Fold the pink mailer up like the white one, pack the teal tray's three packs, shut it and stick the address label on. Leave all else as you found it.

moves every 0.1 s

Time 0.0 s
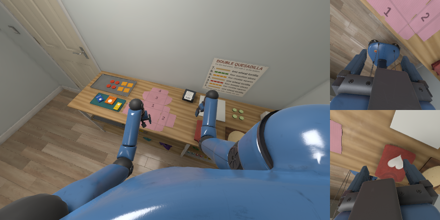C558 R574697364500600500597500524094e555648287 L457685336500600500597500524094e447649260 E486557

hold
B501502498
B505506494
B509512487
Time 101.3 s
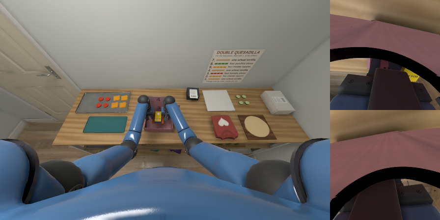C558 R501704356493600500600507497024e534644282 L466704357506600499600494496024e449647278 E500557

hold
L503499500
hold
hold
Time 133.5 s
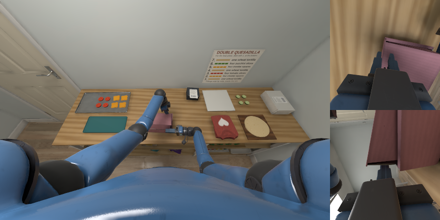C558 R500705328402516510517598508000e552654254 L501702369523597499495500400020e462635295 E500557

R522486493 L482483472
R519482495 L480485471
R518480497 L480487472
R518480498 L482490474
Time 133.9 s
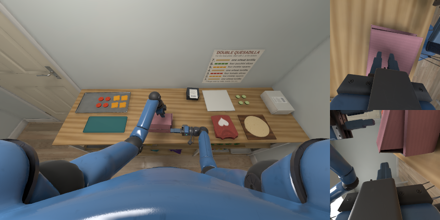C558 R509697327402516511517598508000e553655249 L493695357523597499496500400020e456644282 E500557

R517480498 L487500481
R517480498 L492511489
R518480497 L496513494
R516482497 L499510497
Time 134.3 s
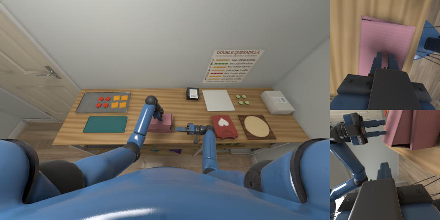C558 R517689326402516511517598508000e553655246 L489698351523597499495500400020e453648275 E500557

R510489499 L500508498
R503496500 L500509497
L500511497
L500512497
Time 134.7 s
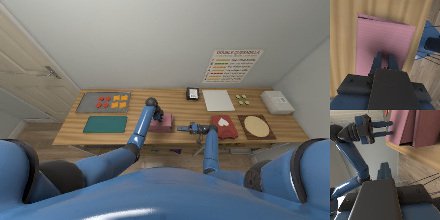C558 R519686325402516510517598508000e553655246 L489702350523597499495500400020e453648274 E500557

L500512498
L500512498
L500511499
L500510499
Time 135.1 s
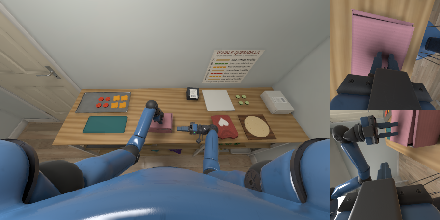C558 R519686325402516510517598508000e553655246 L489706349523597499495500400020e453649273 E500557

L500508500
L500507500
L500506500
L500506500
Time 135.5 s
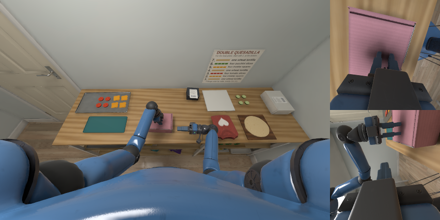C558 R519686325402516510517598508000e553655246 L489709349523597499495500400020e453649273 E500557

L500505500
L500502500
L500491500
L500479500
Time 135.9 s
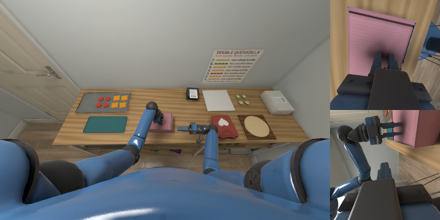C558 R519686325402516510517598508000e553655246 L489709349523597499495500400020e453649273 E500557

L501472500
L500471500
L500471500
L500474500
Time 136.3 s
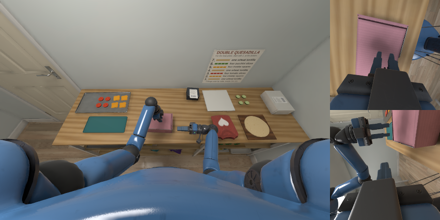C558 R519686325402516510517598508000e553655246 L489696349523597499495500400020e453648273 E500557

L500484500
hold
hold
hold
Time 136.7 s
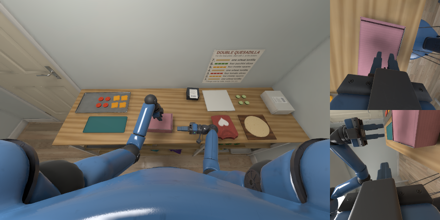C558 R519686325402516510517598508000e553655246 L489692349523597499495500400020e453648274 E500557

R506496503503499488528 L507494506500492502480
R512493507507498475500 L514488512499484503500
R516491509508498467500 L519484517499479503500
R518490510508500464500 L520483519499475503500
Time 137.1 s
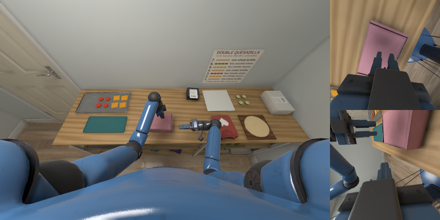C558 R524683328411545511546587516000e552655245 L494688354519598502516499401020e457646279 E500557

R520489511508502464500 L522481520499472503500
R520488512507504464500 L523479521499470502500
R521488512506507465500 L523479522498469502500
R521488512505509467500 L523479521498469502500
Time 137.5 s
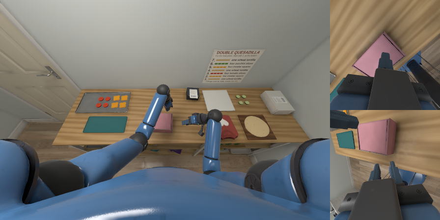C558 R533678333449583522586548519028e552655245 L504679363513599507558498418000e465639288 E500557

R521489511504510471500 L522480520498471503500
R520489511504511474500 L521482519497472503500
R517490510503511478500 L518483517497475504500
R514492508503510482500 L515486514497479504500
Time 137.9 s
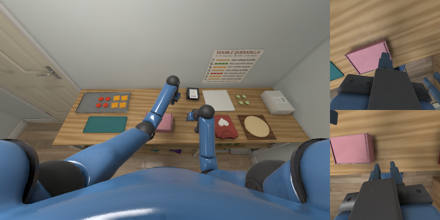C558 R541673338489594532599509505028e551655248 L513671371504600506586499449000e474628298 E500557

R509496504502506490500 L508492508498488503500
R503498501 L503497502499496501500
hold
hold
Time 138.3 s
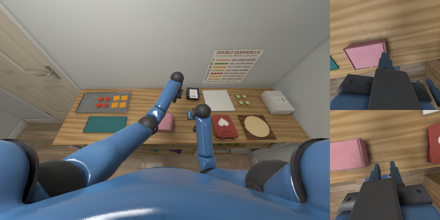C558 R543672339500594534600501500028e550655249 L516669373501600504591501459000e477623302 E500557

B500500501
B499500509
B498500524
B496501541
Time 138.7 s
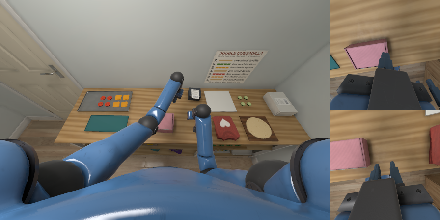C558 R543672339499594534600501500028e550655248 L515669373501600505591501459000e476623301 E500557

R498499500500500499500 B495501554
L497499499 B494501562
R498499499 B494501564
B494501563
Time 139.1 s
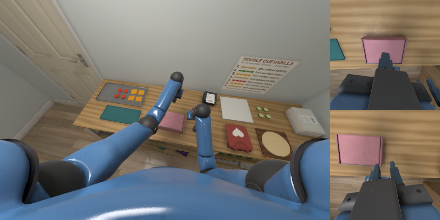C558 R544672339500594534600500500028e551655249 L516669373501600505591501459000e477623301 E500557

B494501556
B495500544
B497500529
B499500513
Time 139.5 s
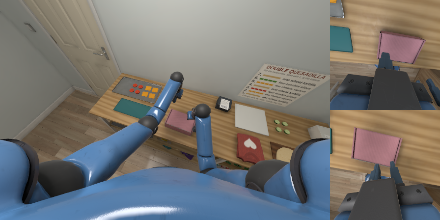C558 R544672339500594534600500500028e551655249 L516669374502600505591500459000e477623302 E500557

hold
hold
R500502500 L500502500 B500500501
R500507500e500507500 L500506500e500507500
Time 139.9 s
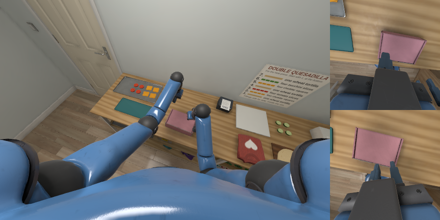C558 R543672339500594534600500500028e550655248 L515669373501600505591501459000e476623301 E500557

R499514499e500516501 L499514499e500516500
R499520499e500521500 L499521499e500521500
R500525500e500521498 L500526500e499522499
R501525501e500521498 L501525501e500521500
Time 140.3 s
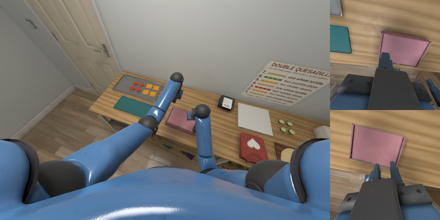C558 R543673339500594534600500500028e551655248 L515670373501600505591501459000e477623301 E500557

R501522500e500521500 L501521501e500521500
R500521499e500521500 L500520500e500521500
R499520499e500520500 L499520499e499521500
R499519500e500520501 L499519499e500520500
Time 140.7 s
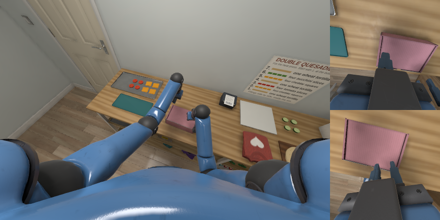C558 R543674339500594534600500500028e550655248 L515671373501600505591501459000e476623301 E500557

R500515500e500520503 L500515500e500520500
R500509500e500516504 L500509500e500515501
hold
hold
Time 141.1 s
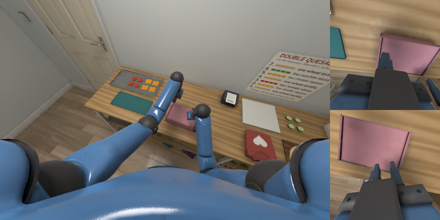C558 R543672339500594534600500500028e550655249 L515669373501600505591501459000e477623301 E500557

hold
R500500499
hold
R507498502503502503500 L496500498502500499500
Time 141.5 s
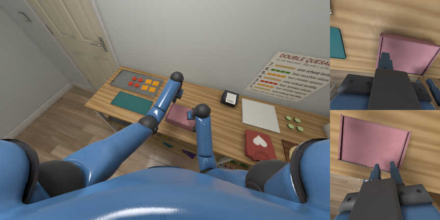C558 R543672339500594534600500500028e550655249 L515669374501600505591501459000e477623302 E500557

R518494505507504508500 L490500494506499497500
R527491506511506512500 L483499490509498495500
R531490507513509514500 L480498488509498496500
R534488509515510516500 L478498487507497497500
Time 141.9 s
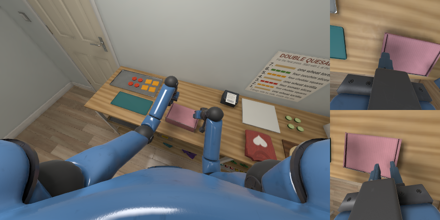C558 R554668342489587548598517492028e551655244 L509668370507598516592500461000e470634292 E500557

R537488510516511516500 L476499486506497497500
R540488511517513517500 L475499486506497498500
R542488512518514518500 L474499486505496499500
R543488512519515519500 L472499485504496499500
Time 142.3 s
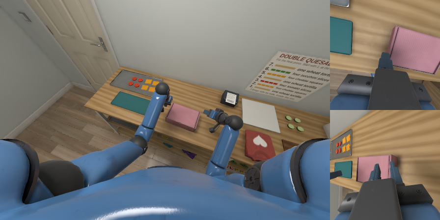C558 R571663346479567571587546483028e550655239 L498668363509596525594500466000e462643282 E500557

R545490512519515520500 L472499484504496499500
R546493513519516521500 L472499484504496499500
R548496514519517522500 L472499484503496500500
R548500513518517523500 L472499485502495500500
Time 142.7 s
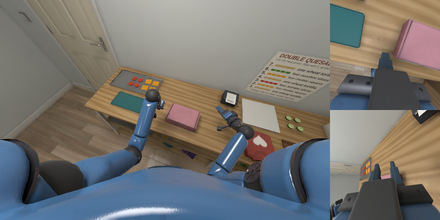C558 R592660352482536591562576482028e551655240 L485667357509594532596500472000e455649272 E500557

R549504513517517523500 L473499485502495500500
R548507514516518524500 L473499485502495500500
R546509514515518524500 L474499485502495500500
R544512513512517522500 L476499486501495500500
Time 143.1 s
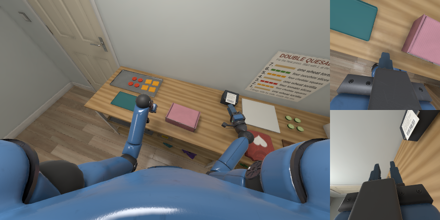C558 R614662358500508600527596492028e555655245 L473667350507593535598501479000e450652263 E500557

R543513513508514518500 L477499487501495501500
R540515514503510513500 L480499489501495501500
R536518514499506508500 L482499490501496501500
R529522514496503506500 L487499493500497500500
